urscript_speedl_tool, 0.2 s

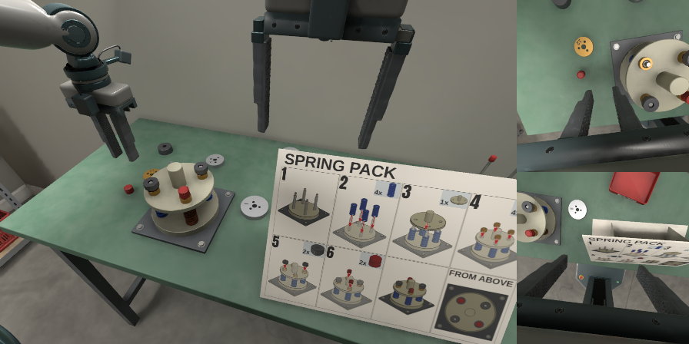R 74 182 297, 0 100 0, 96 0 -29, 128. L -317 354 467, 0 100 0, 96 0 -29, 36. Base. Head 17 41. Camera 521, 0 66 75, 100 0 0

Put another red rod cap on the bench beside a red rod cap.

speedl(in_tool([0.000, 0.000, 0.000, 0.00, 0.00, 0.00]), a=5) # right
rq_move(0) # right
speedl(in_tool([-0.056, 0.222, -0.056, 0.02, 0.02, 0.00]), a=5) # left
rq_move(177) # left
set_base([0.000, 0.000, 0.00])
set_head([0.00, 0.00])
